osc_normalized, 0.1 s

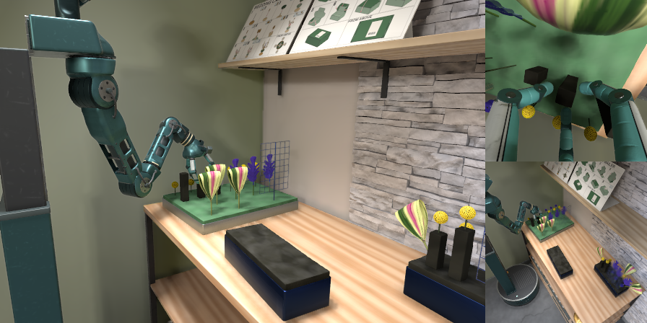R 479 149 140, 20 -5 -98, -96 21 -20, 46, tips 0 -31 153, 27 16 153, -27 16 153. Base. Camera -81 -1057 489, 52 83 -21, 85 -53 1

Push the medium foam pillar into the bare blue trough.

[0.000, 0.000, -0.021, 0.000, 0.000, 0.000, 0.37, 0.000, 0.000, 0.000, 0.000, 0.000, 0.000, 0.000, 0.000, 0.000, 0.000, 0.000, 0.000]
